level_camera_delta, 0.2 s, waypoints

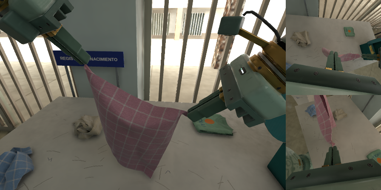R 104 157 217, -54 77 33, 34 -16 93, 1. L -125 60 278, 41 78 46, 87 -19 -46, 2. Base. Head 5 28. Camera 447, 0 47 88, 100 0 0

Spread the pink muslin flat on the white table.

R519476488507485489499 L496526467477482477498 B500500500
